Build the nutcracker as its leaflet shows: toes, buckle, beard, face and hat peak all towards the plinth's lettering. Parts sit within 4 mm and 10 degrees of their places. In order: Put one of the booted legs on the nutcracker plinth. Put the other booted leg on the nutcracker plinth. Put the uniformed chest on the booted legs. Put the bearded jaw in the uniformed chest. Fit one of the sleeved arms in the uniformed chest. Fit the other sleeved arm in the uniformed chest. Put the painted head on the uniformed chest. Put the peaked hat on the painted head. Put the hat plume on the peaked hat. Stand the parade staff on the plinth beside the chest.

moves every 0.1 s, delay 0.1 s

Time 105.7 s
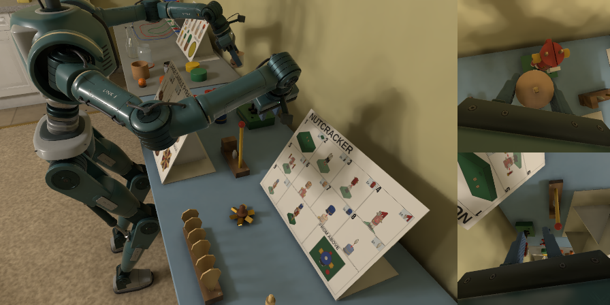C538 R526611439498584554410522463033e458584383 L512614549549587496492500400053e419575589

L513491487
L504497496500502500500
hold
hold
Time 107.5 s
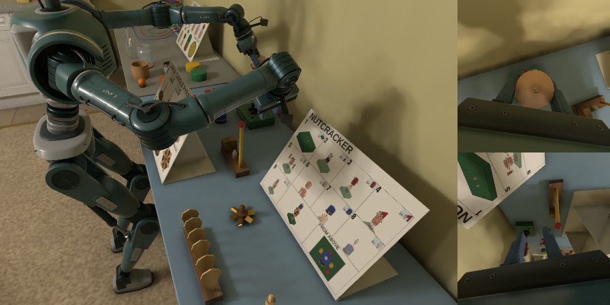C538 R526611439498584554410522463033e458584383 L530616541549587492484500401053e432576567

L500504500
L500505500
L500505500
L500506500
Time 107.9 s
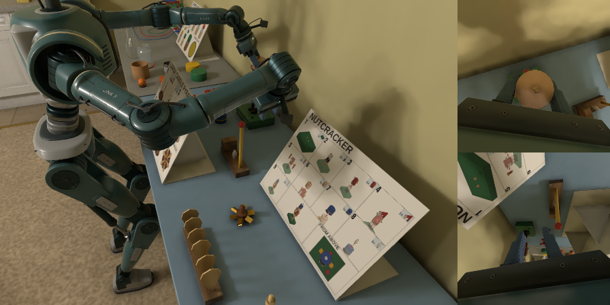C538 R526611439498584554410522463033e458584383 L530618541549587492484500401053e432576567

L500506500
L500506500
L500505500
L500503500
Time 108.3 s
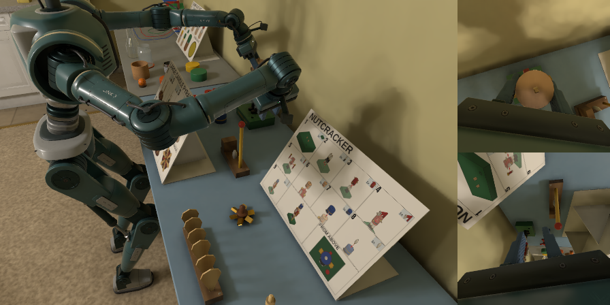C538 R526611439498584554410522463033e458584383 L530621541549587492484500401053e432577567

hold
L500502500
hold
L500500500
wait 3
L500500500500500500513
hold
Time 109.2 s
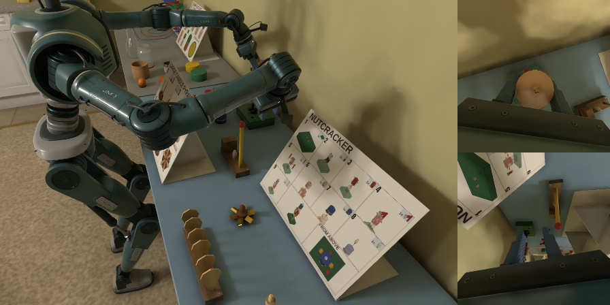C538 R526611439498584554410522463033e458584383 L530621541549587492484500401053e432578567

hold
hold
hold
hold
L498497501
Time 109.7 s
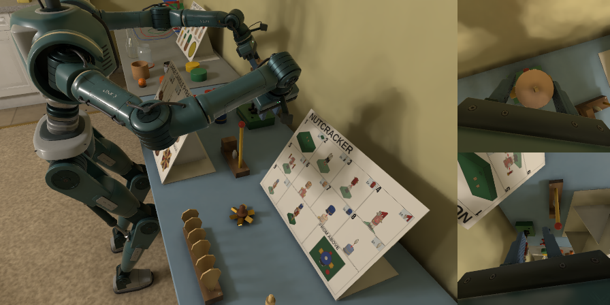C538 R526611439498584554410522463033e458584383 L530621541549587492484500401066e432578567

L495493501
L492486502
L488481502
L483480502500502500500
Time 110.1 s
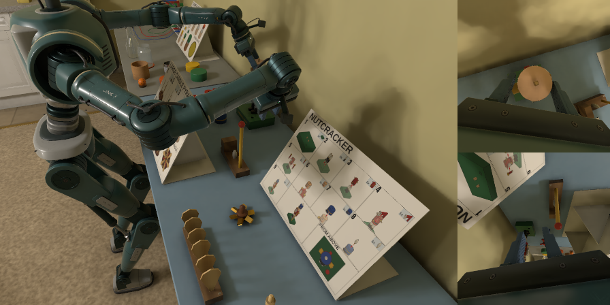C538 R526611439498584554410522463033e458584383 L528616542549587492484500401066e431576570

L478484502500505500511
L473493502499510499500
L468507502499515499500
L466527501499520499500
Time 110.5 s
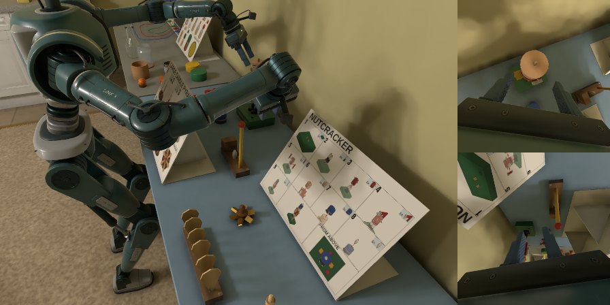C538 R526611439498584555410522463033e458584383 L518611542549586487474500403077e425574580

L467542500499524498500
L469552499498525497500
L470554499497525497500
L470555499497525498500
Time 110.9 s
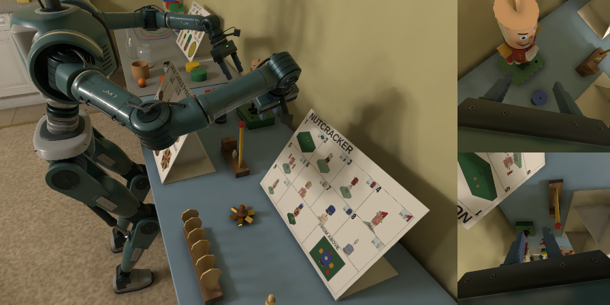C538 R526611439498584555410522463033e458584383 L504629543545584469444500417077e415585593

L470553500498524498500
L472550500498523498500
L474547500498521498500
L479537500498517499500
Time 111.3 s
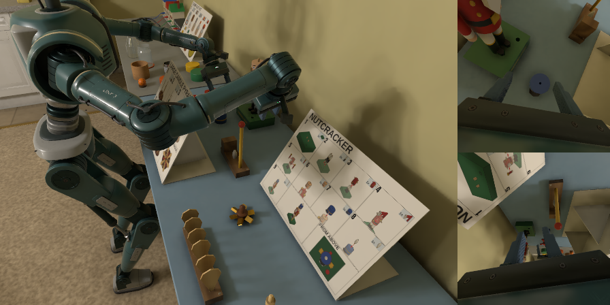C538 R526611439498584554410522463033e458584383 L492651543534581452419500442077e405598597

L484527501499513499500
L491515500499508499500
hold
L500500500
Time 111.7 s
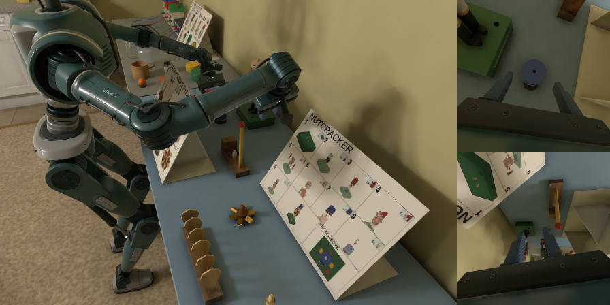C538 R526611439498584554410522463033e458584383 L486661543527580446410500456077e402605597

hold
L501501499
L503507495500497501500
L505515491500495501500
L507522487500495500500
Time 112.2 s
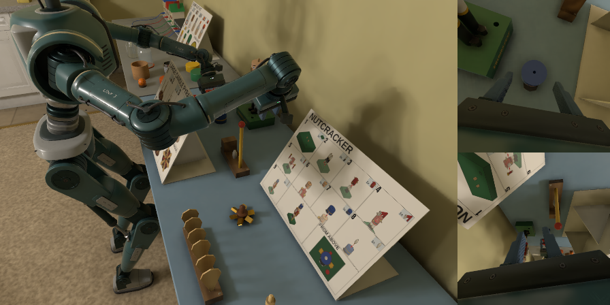C538 R526611439498584554410522463033e458584383 L487662542527580446411500454077e402605596

L508524484
L508521486
L506515490
L503508495
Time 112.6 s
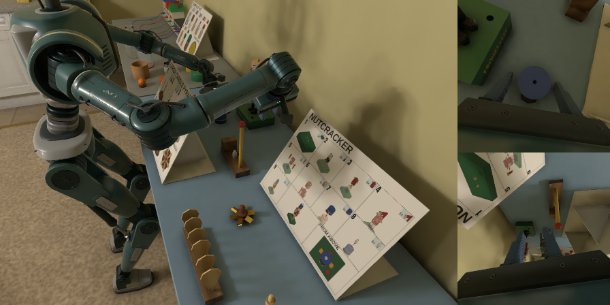C538 R526611439498584554410522463033e458584383 L490671536529580447413499450077e406610591

hold
hold
L500500500500499500465
hold
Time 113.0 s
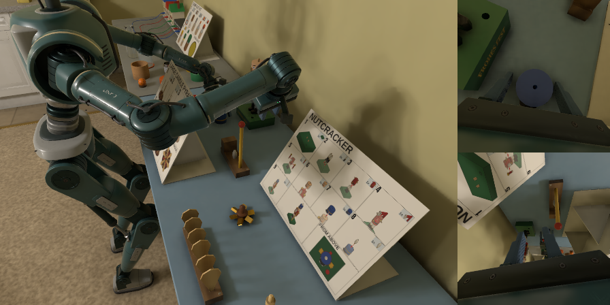C538 R526611439498584554410522463033e458584383 L491674535530580447413500450077e407611589

hold
hold
hold
hold
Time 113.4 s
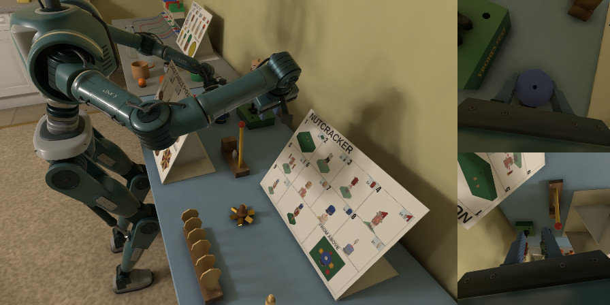C538 R526611439498584554410522463033e458584383 L491674535530580448414500450056e407611589

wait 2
L501494500
L501488501501498500500
L504480501501494500500
L506473500500490500500
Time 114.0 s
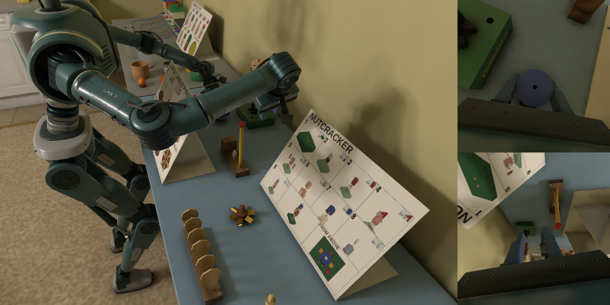C538 R526611439498584554410522463033e458584383 L491670535531580449415500448056e407610590

L510464500500485500500
L513458501500480500500
L515452501500476500500
L516448502500474500500
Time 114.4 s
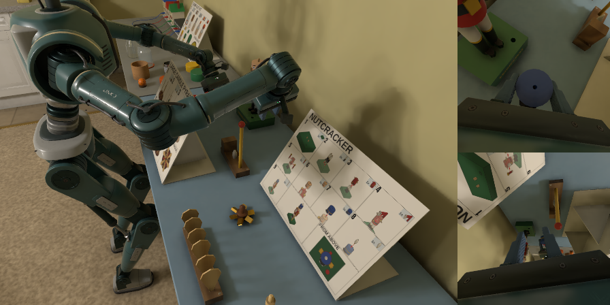C538 R526611439498584554410522463033e458584383 L496655535543580459430500428056e407603594

L517444502499471500500
L518441502499469500500e517469495
L518439503500468500500e522466489
L518439503500469501500
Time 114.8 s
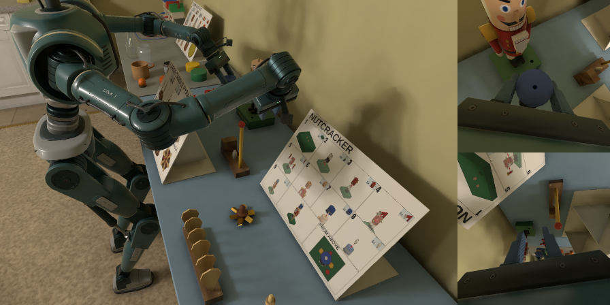C538 R526611439498584554410522463033e458584383 L503630536556580480466500406056e412591594

L517440503500469501500
L517442504500470500500
L517451503501472500500
L518462502500475500500
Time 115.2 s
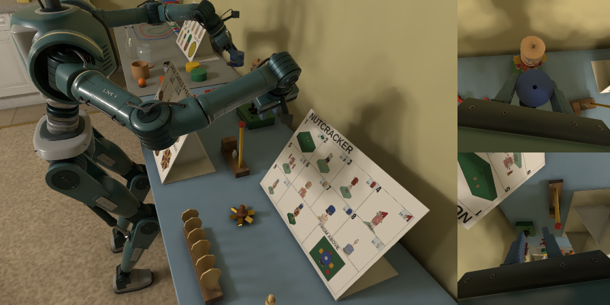C538 R526611439498584554410522463033e458584383 L510606538559581506510500400056e422578585

L519477501500481500500
L518489501500487499500
L511497500501493499500
L504499500
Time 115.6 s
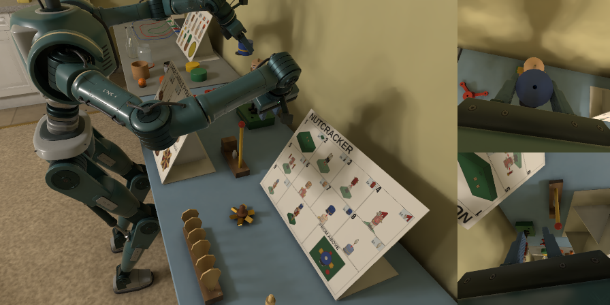C538 R526611439498584554410522463033e458584383 L517597538555581521535500406056e429570573

L501499500500500500500
L500500500
L501500500
L507502503
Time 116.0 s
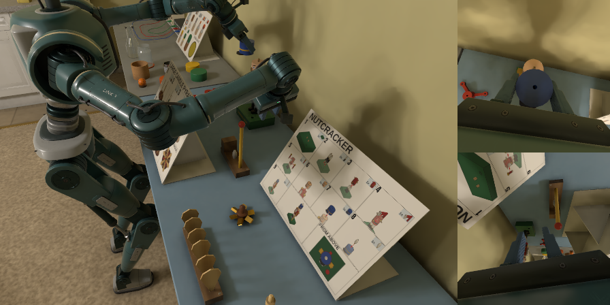C538 R526611439498584554410522463033e458584383 L518597538555581521535501406056e430569571

L514505506500499500500
L521508508
L525508510
L522509509500499499500
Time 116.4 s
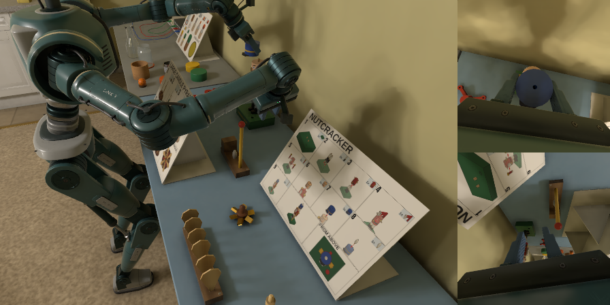C538 R526611439498584554410522463033e458584383 L525599541555581522536500407056e432570568

L515509507
L508506503
hold
L500500500
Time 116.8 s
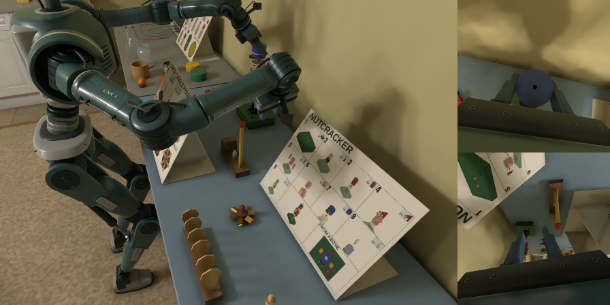C538 R526611439498584554410522463033e458584383 L530602543555580522537500407056e433571563

hold
hold
L499502500
L499503500499500500500
L500505501
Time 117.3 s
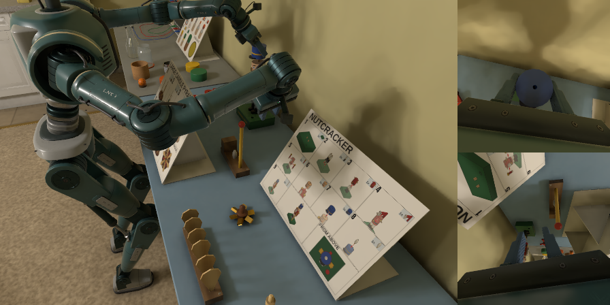C538 R526611439498584554410522463033e458584383 L530603543555580522537500407056e433571563

L500505501
L500506500
L500507500
L500500500500500500500
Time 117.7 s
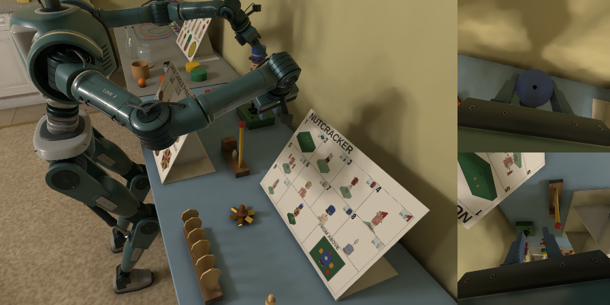C538 R525611439498584555410522463033e458584383 L530604543556580521537499407056e433572564

L500500500500500501500
hold
hold
hold
